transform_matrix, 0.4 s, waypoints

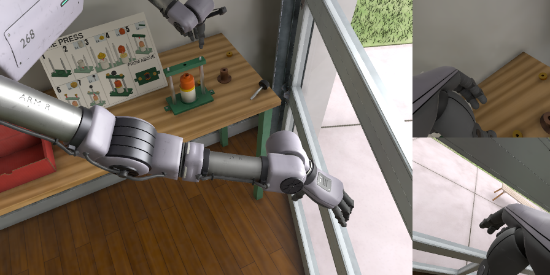R 622 24 184, 0 0 -100, 100 0 0, 96, tips 15 -12 123, 26 105 124, 5 106 125, -16 106 122, -40 102 103. L 144 566 222, 2 2 -100, 64 -77 -1, 44, tips 15 -17 124, 23 -76 126, 5 -76 126, -11 -40 66, -27 -38 59. Base. Camera 518 -442 961, -23 60 -77, 96 27 -7
right matrix: 0.000 1.000 0.001 0.622 1.000 0.000 0.001 0.024 0.001 0.001 -1.000 0.184; gripper: 0.096; thumb: 0.015 -0.012 0.123; index: 0.026 0.105 0.124; middle: 0.005 0.106 0.125; ring: -0.016 0.106 0.122; little: -0.040 0.102 0.103
left matrix: 0.767 0.641 0.019 0.144 0.641 -0.768 0.024 0.566 0.030 -0.007 -1.000 0.222; gripper: 0.044; thumb: 0.015 -0.017 0.124; index: 0.023 -0.076 0.126; middle: 0.005 -0.076 0.126; ring: -0.011 -0.040 0.066; little: -0.027 -0.038 0.059
base: 0.000 0.000 0.000

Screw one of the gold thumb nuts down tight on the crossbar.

right matrix: 0.000 1.000 0.000 0.622 1.000 0.000 0.000 0.024 0.000 0.000 -1.000 0.172
left matrix: 0.767 0.641 0.019 0.183 0.640 -0.768 0.024 0.705 0.030 -0.006 -1.000 0.202; thumb: 0.015 -0.017 0.125; little: -0.027 -0.037 0.059
